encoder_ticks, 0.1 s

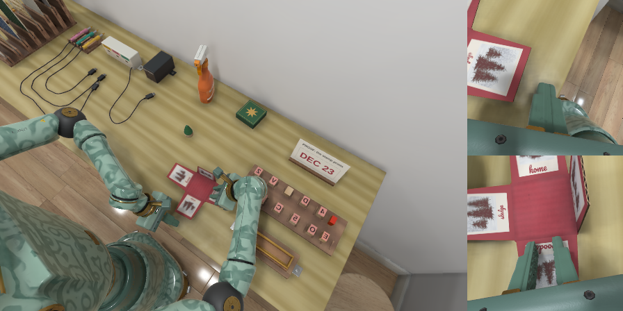R joints 61 34 -65 71 126 -94 124, 501 -156 893, -20 54 -81, 94 35 0, 20. L joints 68 10 -99 107 -157 70 18, 338 -125 892, 18 -50 -85, -94 -34 1, 0. Torso joints 368. Base. Camera 337 -372 1734, 34 28 -90, 66 -75 1
2746,2440,1305,2853,3486,977,3460,20,2826,2157,926,3270,264,2839,2249,0,368,0,0,2048

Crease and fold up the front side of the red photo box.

2742,2434,1302,2846,3480,979,3456,20,2831,2169,928,3263,292,2818,2221,0,367,0,0,2048
